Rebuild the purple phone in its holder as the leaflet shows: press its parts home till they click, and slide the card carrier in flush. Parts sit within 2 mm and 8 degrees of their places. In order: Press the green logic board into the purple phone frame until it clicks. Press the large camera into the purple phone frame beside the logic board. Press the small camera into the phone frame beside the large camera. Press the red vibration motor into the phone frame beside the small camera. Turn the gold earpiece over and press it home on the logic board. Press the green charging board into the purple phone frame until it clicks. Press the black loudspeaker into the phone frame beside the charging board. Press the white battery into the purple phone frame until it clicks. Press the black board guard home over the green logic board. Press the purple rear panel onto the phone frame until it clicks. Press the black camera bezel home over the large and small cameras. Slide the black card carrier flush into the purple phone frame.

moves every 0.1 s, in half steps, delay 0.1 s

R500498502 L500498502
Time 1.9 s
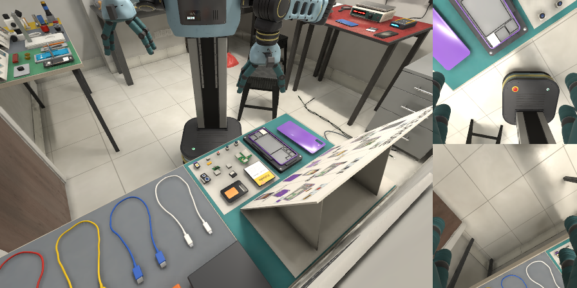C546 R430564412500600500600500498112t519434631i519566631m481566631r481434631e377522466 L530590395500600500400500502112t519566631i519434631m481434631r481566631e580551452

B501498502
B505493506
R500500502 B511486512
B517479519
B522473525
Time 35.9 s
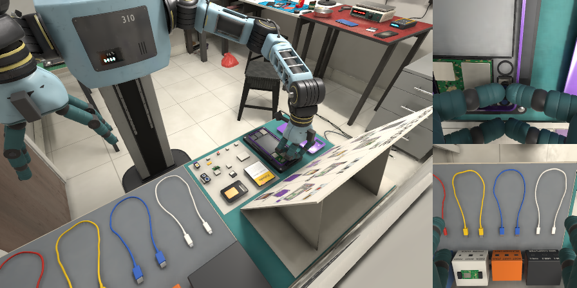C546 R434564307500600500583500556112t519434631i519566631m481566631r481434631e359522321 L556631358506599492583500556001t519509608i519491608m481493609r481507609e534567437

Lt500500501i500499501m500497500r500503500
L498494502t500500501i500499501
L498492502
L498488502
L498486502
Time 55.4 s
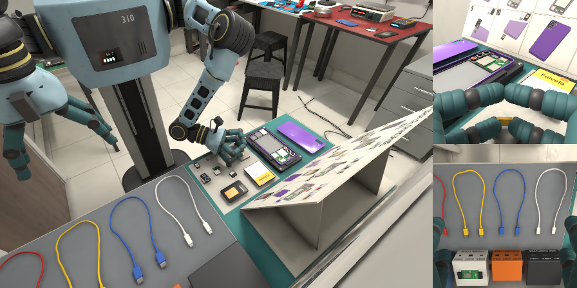C546 R434564307500600500583500556112t519434631i519566631m481566631r481434631e359522321 L518626360594523473472500404000t519506608i519493608m481489610r481511610e506550391

hold
hold
Lr500495497
hold
Lm500505497
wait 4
L496502501
L492504501
L488506500
L490506500
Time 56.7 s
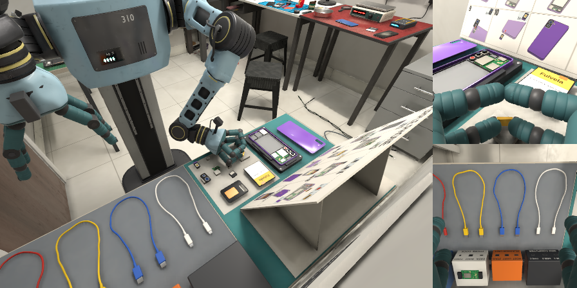C546 R434564307500600500583500556112t519434631i519566631m481566631r481434631e359522321 L517626359594522472472500404000t519506608i519493608m481489610r481511610e505551391

L494506501t500499500
L498504502
Lt500502500i500499500m500503498r500497498
Lt500507500i500494500m500498498r500502498
Lt500509501i500492501m500495499r500505499
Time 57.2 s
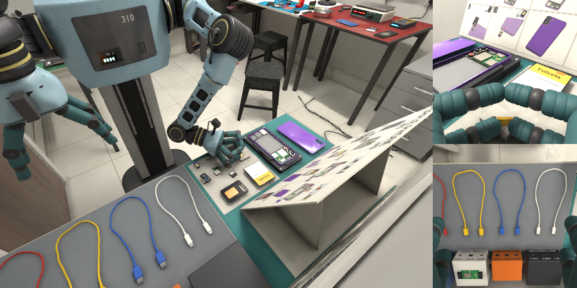C546 R434564307500600500583500556112t519434631i519566631m481566631r481434631e359522321 L516627359594522472472500404000t519507609i519492609m481489610r481511610e505552390

Li500492500m500494499r500505499
Lt500504500i500495500m500496500
hold
hold
hold
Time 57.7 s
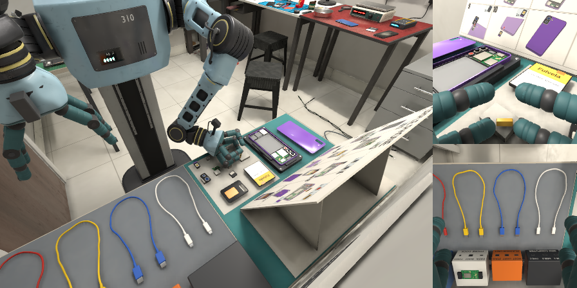C546 R434564307500600500583500556112t519434631i519566631m481566631r481434631e359522321 L516627359594522472472500404016t519516609i519484609m481484609r481516609e505552390

hold
L500494502
L500490502500500502500
L502488502503500509500
L504490503505500517500
L508494501510498534500
L510494500514498549500
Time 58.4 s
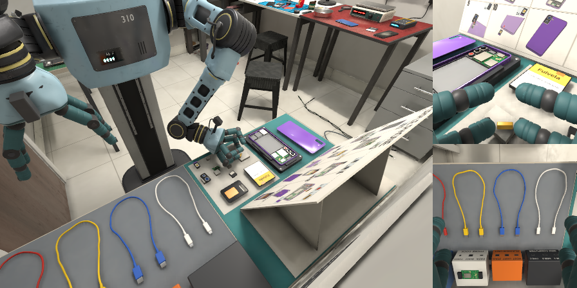C546 R434564307500600500583500556112t519434631i519566631m481566631r481434631e359522321 L517626359591531473472500404016t519516609i519484609m481484609r481516609e508547393

L510496500519498566500e579438572
L510496500522500577500e602462606
L511498498524500587500e604482627
L512500498525500591500e590490629
L511502498523502591500e566498613
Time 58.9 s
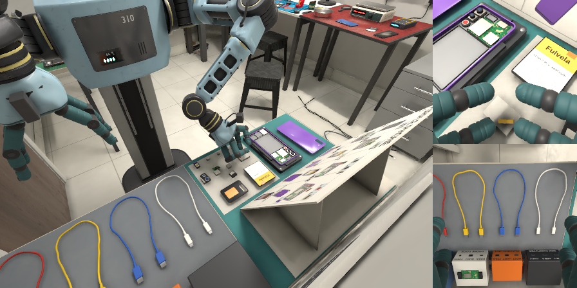C546 R434564307500600500583500556112t519434631i519566631m481566631r481434631e359522321 L518627359561578485473502404016t519516609i519484609m481484609r481516609e527539413

L509504497522502589500
L505506497519500580500
L504506499518500572500
L502506498513500555500
L502506500509500540500
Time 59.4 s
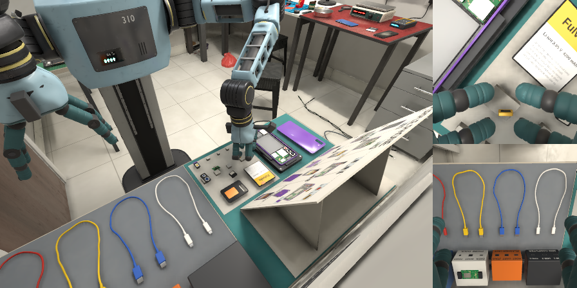C546 R434564307500600500583500556112t519434631i519566631m481566631r481434631e359522321 L519629359510599498472501404016t519516609i519484609m481484609r481516609e534542427

hold
L500502502502500511500
hold
hold
hold
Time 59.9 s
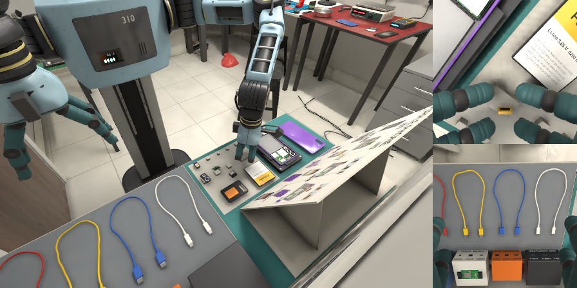C546 R434564307500600500583500556112t519434631i519566631m481566631r481434631e359522321 L518630359500600500472500404016t519516609i519484609m481484609r481516609e534544427

L498506502
L498514502
L496518501
L498516502500502500500
L498512502
L498508502
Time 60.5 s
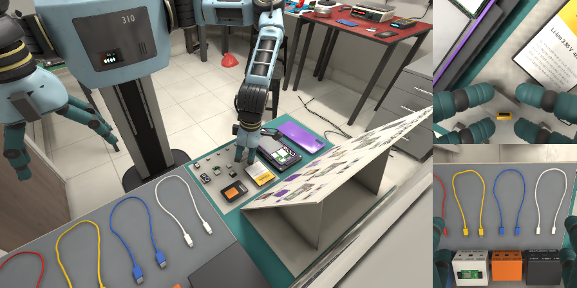C546 R434564307500600500583500556112t519434631i519566631m481566631r481434631e359522321 L518632358500600500471500404016t519516609i519484609m481484609r481516609e534545426

L498506502
hold
L500500502
Lt500495500i500505500m500505500r500495500
hold
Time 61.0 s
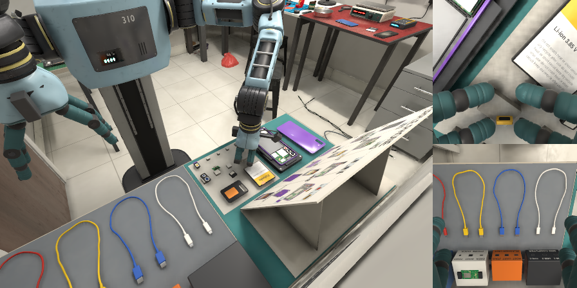C546 R434564307500600500583500556112t519434631i519566631m481566631r481434631e359522321 L518634358500600500471500404016t519516609i519484609m481484609r481516609e534546426

Lt500495500i500505500m500505500r500495500
Lt500495500i500505500m500505500r500495500
Lt500495500i500505500m500501500r500500501
Lt500495500i500505500m500499500r500501500
Lt500496500i500505500
